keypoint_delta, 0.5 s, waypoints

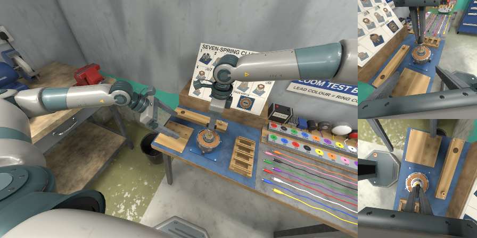R 145 467 393, 0 100 0, 35 0 94, 11. L -16 480 409, 70 71 6, 9 0 -100, 123. Base. Camera 633, 0 74 68, 100 0 0

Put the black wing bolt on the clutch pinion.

R501516500503499509495499489 L500500500500500500500500500 B500500500
